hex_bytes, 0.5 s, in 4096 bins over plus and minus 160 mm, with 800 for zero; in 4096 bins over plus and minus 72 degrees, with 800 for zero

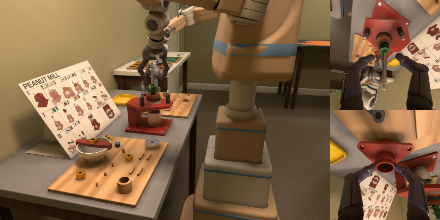R -98 387 1190, -28 91 -29, 71 0 -70, 38, tips 0 -27 146, 0 27 146. L -53 248 979, -11 91 40, -96 0 -28, 50, tips 0 33 146, 0 -33 146. Base. Camera 478, -1 37 93, 100 2 0

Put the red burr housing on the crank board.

8117FF811800800800D0C8008008008008008007D77E68128017F880C99F800800800800800800800800800
